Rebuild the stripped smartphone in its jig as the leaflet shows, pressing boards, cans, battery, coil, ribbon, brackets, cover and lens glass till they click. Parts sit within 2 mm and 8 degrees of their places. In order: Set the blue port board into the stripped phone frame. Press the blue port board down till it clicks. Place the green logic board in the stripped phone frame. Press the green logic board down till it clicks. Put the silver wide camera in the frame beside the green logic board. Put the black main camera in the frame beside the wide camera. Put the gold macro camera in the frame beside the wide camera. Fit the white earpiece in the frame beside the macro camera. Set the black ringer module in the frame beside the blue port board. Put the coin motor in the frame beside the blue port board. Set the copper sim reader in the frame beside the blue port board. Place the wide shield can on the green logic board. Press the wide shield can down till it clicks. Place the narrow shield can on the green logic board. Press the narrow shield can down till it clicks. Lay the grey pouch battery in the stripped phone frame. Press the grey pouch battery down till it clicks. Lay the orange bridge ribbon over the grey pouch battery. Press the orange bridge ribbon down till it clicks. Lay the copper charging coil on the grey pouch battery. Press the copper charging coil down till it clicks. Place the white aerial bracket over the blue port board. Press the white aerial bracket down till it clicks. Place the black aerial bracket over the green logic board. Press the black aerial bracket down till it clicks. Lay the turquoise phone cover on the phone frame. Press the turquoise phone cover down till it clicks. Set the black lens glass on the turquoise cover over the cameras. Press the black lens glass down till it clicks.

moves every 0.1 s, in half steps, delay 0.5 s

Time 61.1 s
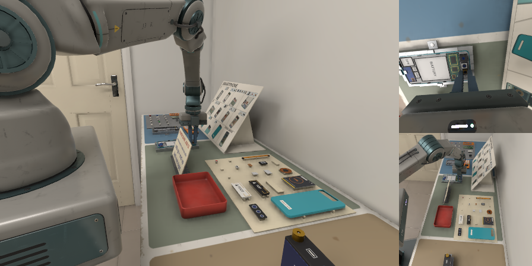C517 R494578463499600500597501525009e488470391

hold
R500504500500500500503
hold
R500500500
R500494500
R500488500
R500486500
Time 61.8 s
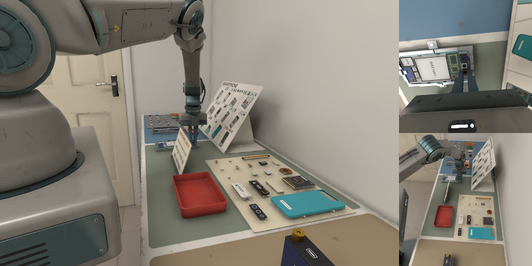C517 R494578463499600500597501525009e488470391

R500490500
hold
hold
hold
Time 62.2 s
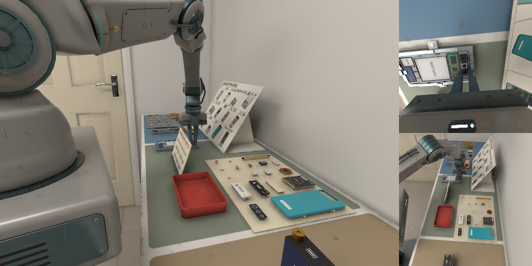C517 R494578463499600499597501525012e488470391

R504476493
R513454483500494500500
R529452462500472500500
R541470441500446500511
